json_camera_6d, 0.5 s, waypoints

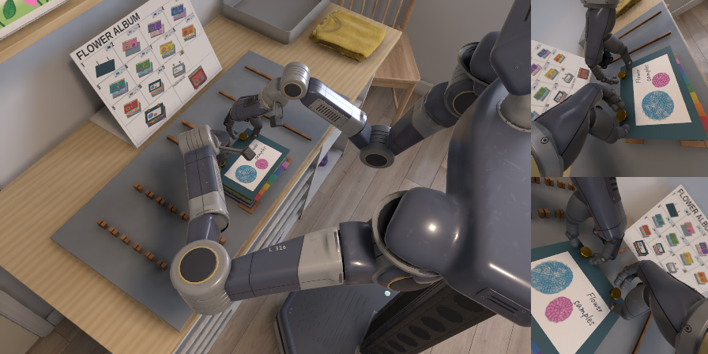R -60 -118 1107, -8 55 83, -99 -16 2, 34, tips 15 22 124, 24 71 125, 6 71 125, -10 40 63, -22 39 56. L -119 -38 1051, -7 57 82, -16 81 -57, 34, tips 15 -23 124, 24 -71 125, 6 -72 125, -10 -41 63, -21 -40 57. Base. Camera 941, 7 -56 -83
{"right": {"position": [-0.060, -0.118, 1.107], "rotation": [-0.140, 0.818, -0.558, -0.987, -0.158, 0.016], "gripper": 0.034, "thumb": [0.015, 0.022, 0.124], "index": [0.024, 0.071, 0.125], "middle": [0.006, 0.071, 0.125], "ring": [-0.010, 0.040, 0.063], "little": [-0.022, 0.039, 0.056]}, "left": {"position": [-0.119, -0.038, 1.051], "rotation": [0.984, 0.173, -0.032, -0.160, 0.805, -0.571], "gripper": 0.034, "thumb": [0.015, -0.023, 0.124], "index": [0.024, -0.071, 0.125], "middle": [0.006, -0.072, 0.125], "ring": [-0.010, -0.041, 0.063], "little": [-0.021, -0.040, 0.057]}, "base": [0.000, 0.000, 0.000]}

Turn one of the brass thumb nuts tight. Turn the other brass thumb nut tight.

{"right": {"position": [-0.061, -0.118, 1.108], "rotation": [0.570, 0.704, -0.423, -0.818, 0.439, -0.372], "gripper": 0.034, "thumb": [0.015, 0.021, 0.124], "index": [0.024, 0.070, 0.125], "middle": [0.006, 0.071, 0.125], "ring": [-0.010, 0.040, 0.065], "little": [-0.022, 0.040, 0.059]}, "left": {"position": [-0.118, -0.039, 1.051], "rotation": [0.833, -0.425, 0.355, 0.549, 0.712, -0.437], "gripper": 0.034, "thumb": [0.014, -0.023, 0.124], "index": [0.023, -0.071, 0.125], "middle": [0.006, -0.071, 0.125], "ring": [-0.010, -0.041, 0.065], "little": [-0.021, -0.039, 0.059]}, "base": [0.000, 0.000, 0.000]}
